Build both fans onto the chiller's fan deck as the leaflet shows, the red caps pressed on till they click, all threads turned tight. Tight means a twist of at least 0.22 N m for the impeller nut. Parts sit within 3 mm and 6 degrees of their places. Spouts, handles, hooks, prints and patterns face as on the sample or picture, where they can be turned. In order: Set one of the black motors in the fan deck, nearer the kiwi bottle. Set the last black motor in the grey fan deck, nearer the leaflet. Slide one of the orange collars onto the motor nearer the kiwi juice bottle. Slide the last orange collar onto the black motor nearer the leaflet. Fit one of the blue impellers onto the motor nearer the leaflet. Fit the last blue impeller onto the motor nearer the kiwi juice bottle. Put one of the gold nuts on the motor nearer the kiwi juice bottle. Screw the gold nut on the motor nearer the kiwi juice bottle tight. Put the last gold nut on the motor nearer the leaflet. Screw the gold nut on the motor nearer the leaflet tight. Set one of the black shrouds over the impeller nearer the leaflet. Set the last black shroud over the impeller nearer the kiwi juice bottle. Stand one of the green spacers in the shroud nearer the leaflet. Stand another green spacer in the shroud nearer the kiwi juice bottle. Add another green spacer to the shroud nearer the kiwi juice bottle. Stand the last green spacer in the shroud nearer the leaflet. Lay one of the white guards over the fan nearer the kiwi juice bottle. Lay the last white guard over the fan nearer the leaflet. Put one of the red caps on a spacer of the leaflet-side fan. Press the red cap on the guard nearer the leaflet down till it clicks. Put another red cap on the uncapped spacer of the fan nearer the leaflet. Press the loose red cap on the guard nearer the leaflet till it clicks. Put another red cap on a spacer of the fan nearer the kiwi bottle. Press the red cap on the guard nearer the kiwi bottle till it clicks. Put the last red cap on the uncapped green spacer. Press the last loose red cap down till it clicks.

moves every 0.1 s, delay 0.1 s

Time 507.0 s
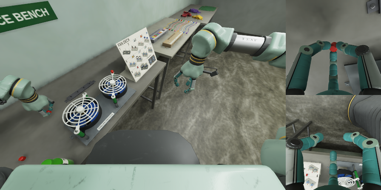C551 R555591337500600500419500441051t500467647i529517647m471516647e614530298 L354625317475597505538505592014t500516646i513493646m487493646e355551247 E500552

R501499499 L509473500
L523460502
L539454504
L555456508t500495498m509504495
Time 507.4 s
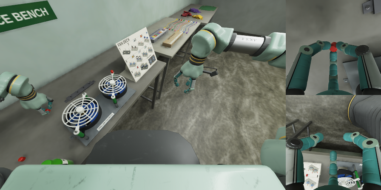C551 R555591336500600500419500441051t500467647i529517647m471516647e614530298 L358618317475597505538505592014t500516646i513493646m487493646e355550247 E500552

L566461511
L572469512t500494498i489505495m510505495
L575475512t500493497i488506493m510505494
L576480512t500494497i489505494m509504495
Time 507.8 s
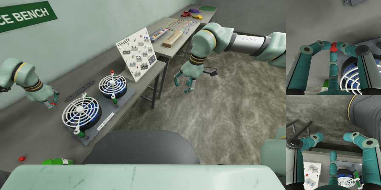C551 R555591337500600500419500441051t500467647i529517647m471516647e614530298 L374607320475597505539505592014t500516646i513493646m488493646e356550255 E500552

L577483512t500495498i491505495m508503496
L578486512
L579489512e535490566
Re499500501 L579491512e541484566
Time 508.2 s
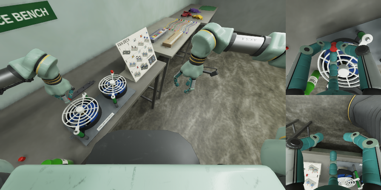C551 R555591336500600500419500441051t500467647i529517647m471516647e614530298 L398602324475597505538505592014t500516646i513493646m487493646e362550272 E500552

L579492512e546484564
L578493512e552486562
L578494512500500500500e556488559
L578496512
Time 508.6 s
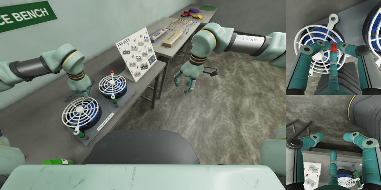C551 R555591336500600500419500441051t500467647i529517647m471516647e613530297 L425600329475597505538506592014t500516646i513493646m487493646e379545296 E500552

L576497511
L568498510500500500500e559494542
L555498507e548494531
L535498504
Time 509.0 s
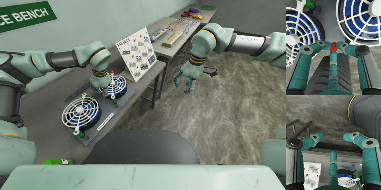C551 R555591336500600500419500441051t500467647i529517647m471516647e613530297 L445599332475597504538506592014t500516646i513493646m487493646e393543307 E500552

L518499501
hold
hold
L499499499
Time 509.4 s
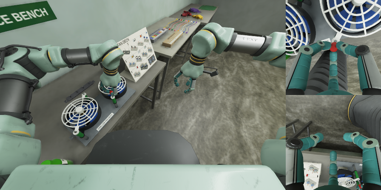C552 R555591336500600500419500441051t500467647i529517647m471516647e613530297 L454599333474597504538506592014t500516646i513493646m487493646e401542312 E500552

hold
hold
hold
L499499499
L498499499
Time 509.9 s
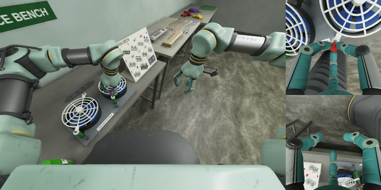C552 R555591336500600500419500441051t500467647i529517647m471516647e613530297 L454599334475597504538506592014t500516646i513493646m487493646e401542312 E500552

hold
hold
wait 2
L499500498
L500503498499500502500i491504495m507504496
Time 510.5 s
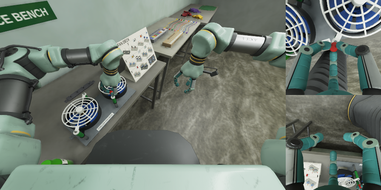C551 R555591336500600500419500441051t500467647i529517647m471516647e613530297 L454599334475597505538506592014t500516646i513493646m487493646e401542312 E500552

L500505498
L500506498499500503500
L500507498499500503500
L500507498499500503500
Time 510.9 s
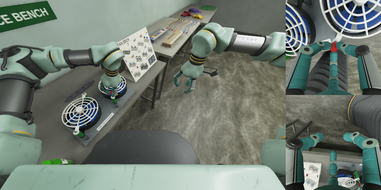C551 R555591336500600500419500441051t500467647i529517647m471516647e613530297 L454601333472596503538508592014t500516646i513493646m487493646e402542312 E500552

L499507498
L499507499499500502500
L499507499
L500507499
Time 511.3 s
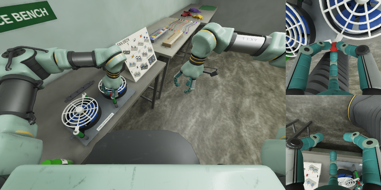C551 R555591336500600500419500441051t500467647i529517647m471516647e613530297 L453604333470595502538510592014t500516646i513493646m487493646e403543313 E500552

L500507499
L500507498
L500506498
hold
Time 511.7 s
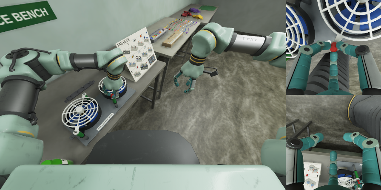C552 R555591336500600500419500441051t500467647i529517647m471516647e613530297 L453606333469595502538510592014t500516646i513493646m487493646e404544313 E500552

L499501499
Lt500494497m508502497
hold
hold
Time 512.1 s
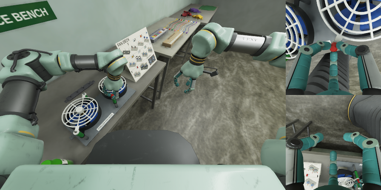C552 R555591336500600500419500441051t500467647i529517647m471516647e613530297 L453607333469595502538510592014t500516646i513493646m487493646e404545313 E500552

L499500499t500497499i496503498m504502498
L499501499t500501500i500501500m500501500
L499499498t500502500i501499500m499500500
L499497499500500499500t500503500i502499500m497499500
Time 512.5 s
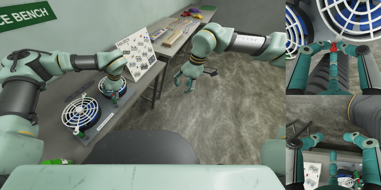C551 R555591336500600500419500441051t500467647i529517647m471516647e613530297 L453607333469595502538510592017t500517646i514493646m486493646e404545313 E500552

L498492499500500495500t500504500i503498500m497498500
L498488499499499489500m497498500
L496484499499499482500i502498500
L495483499498499477500t500496500i497501500m503501500
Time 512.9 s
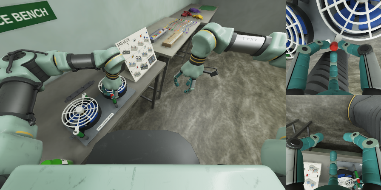C552 R555591336500600500419500441051t500467647i529517647m471516647e613530297 L453604333478598501538508592023t500521646i517491646m483491646e399546311 E500552

L495488499499499478500t500490500
L496494499499499482500t500492500
L498501499t500493497i490506496m510505496
L499505500t500498500i498501501m502501501
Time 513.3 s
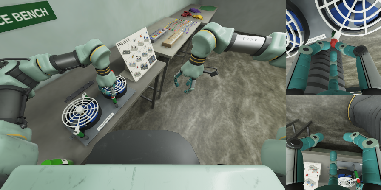C551 R555591336500600500419500441051t500467647i529517647m471516647e614530297 L453602333498600500538501592011t500512646i513493646m487493646e390551305 E500552

L500508499500500498500t500498501i497501501m502501501
L500510499i500500502m500500502
L500512498t500490495i486508492m514508492
L500514498t500500499i499501500m502501500
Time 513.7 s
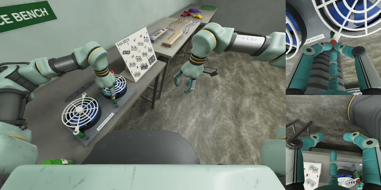C552 R555591336500600500419500441051t500467647i529517647m471516647e613530297 L453604333500600500538500592007t500510647i510494647m490494646e389553304 E500552

L500515498t500501500
L500517499i498501499
L499517499t500496498i493504496m507504496
Lt500496499
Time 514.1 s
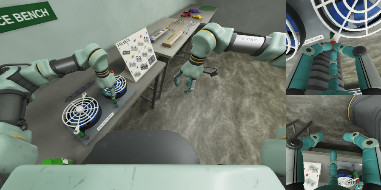C551 R555591337500600500419500441051t500467647i529517647m471516647e613530299 L453606335500600501538499592006t500510645i511494646m490494646e389554305 E500552

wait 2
R499499500
hold
L499514497
L499507497
L498497497i494504498m505504498
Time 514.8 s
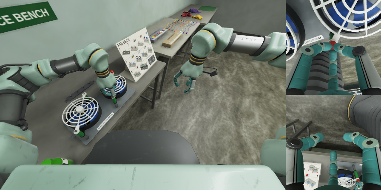C551 R555591337500600500419500441051t500467647i529517647m471516647e613530299 L453606335500600501538499592007t500509645i511493646m490493646e389554305 E500552

L495482497499502500500t500499499i498501499m502501499
L489469496499504500500t500501500i501499500m499499500
L475467494500509500500t500502500i503498500m498498500
L464476491500513500500t500512501i511494501m490494501
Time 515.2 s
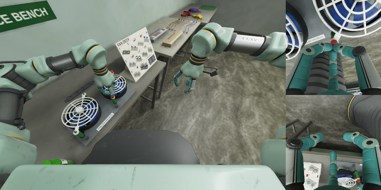C552 R555591336500600500419500441051t500467647i529517647m471516647e613530297 L450599333500600500541500591007t500509645i510493645m490493646e387549302 E500552

L461492491500514500500t500515501i511494501m489494501
L467502493500512500500t500513501i510495501m490495501
L478505496t500508501
Lm497499500
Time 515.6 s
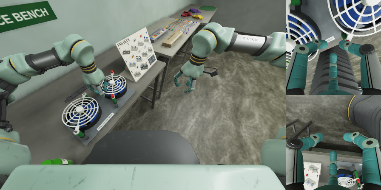C551 R555591336500600500419500441051t500467647i529517647m471516647e614530298 L441598332500600500552500585032t500524646i521488646m480488647e381547297 E500552

hold
hold
hold
hold
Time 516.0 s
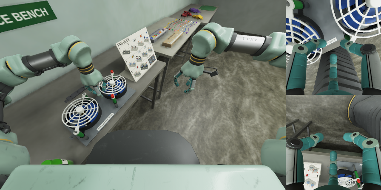C552 R555591336500600500419500441051t500467647i529517647m471516647e613530297 L439599331500600500554500584036t500526647i522487647m478487646e379547295 E500552

hold
hold
B500500504
B499502514
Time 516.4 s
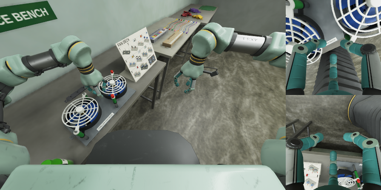C551 R555591336500600500419500441051t500467647i529517647m471516647e614530297 L439599331500600500554500584036t500526647i522487647m478487646e379547295 E500552

L500499499 B497504529
B496505544
B495506557
B494508567
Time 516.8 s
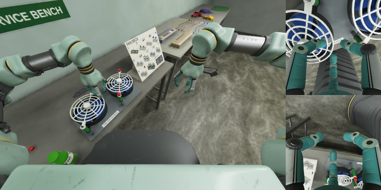C552 R554591336500600500419500441051t500467647i529517647m471516647e613530297 L438599331500600500554500584036t500526647i522487647m478487646e378547295 E500552

B493509573
B493509575
B494508573
B494508568
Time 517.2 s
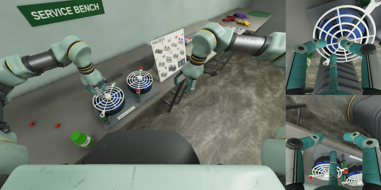C551 R555591336500600500419500441051t500467647i529517647m471516647e614530297 L439599331500600500554500584036t500526647i522487647m478487646e379547295 E500552

B495507559
B496505548
B497503534
B498502518
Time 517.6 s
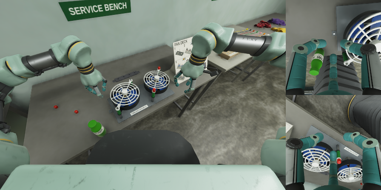C551 R555591336500600500419500441051t500467647i529517647m471516647e614530298 L439599332501600500554500584036t500526647i522487647m478487646e380547295 E500552

hold
hold
hold
hold
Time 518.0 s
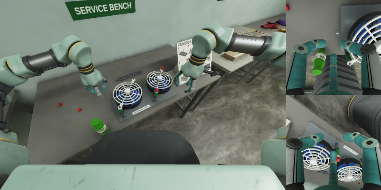C551 R555591336500600500419500441051t500467647i529517647m471516647e613530297 L439599332500600500554500584036t500526647i522487647m478487646e379547295 E500552

hold
L498499498
L491502498
L482507497
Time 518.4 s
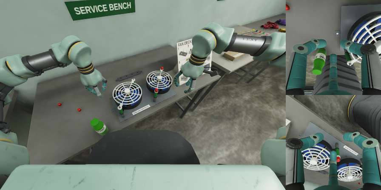C551 R555591336500600500419500441051t500467647i529517647m471516647e614530297 L438599332500600500554500584036t500526647i522487647m478487646e379547295 E500552

L466517496
L451526495
L441534494
L435537493
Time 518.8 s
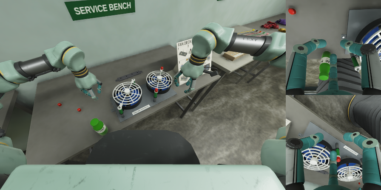C552 R555591336500600500419500441051t500467647i529517647m471516647e613530297 L428604331500600500554500584036t500526647i522487647m478487646e373549289 E500552

L434539493
L434539493
L435539493
L437537493
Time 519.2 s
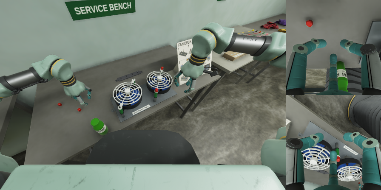C551 R555591336500600500419500441051t500467647i529517647m471516647e614530298 L408617329501600499554500584036t500526647i522487647m478487646e365553276 E500552

L445532494
L455525495
L471516496
L485508497501500501500
